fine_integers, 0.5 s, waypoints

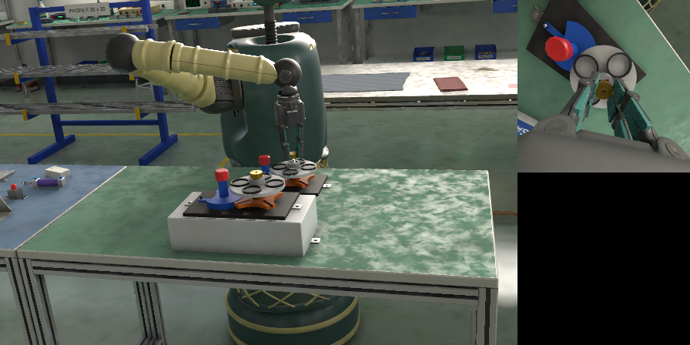R 589 -28 114, 0 1 -100, -4 100 1, 25. Base. Camera 2404 -278 721, -94 7 -34, 11 99 -9
58905,-2818,11442,599,-31376,-91,2473,0,0,0

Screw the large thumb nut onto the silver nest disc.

58871,-2765,10435,586,-31378,-76,49,10,4,0
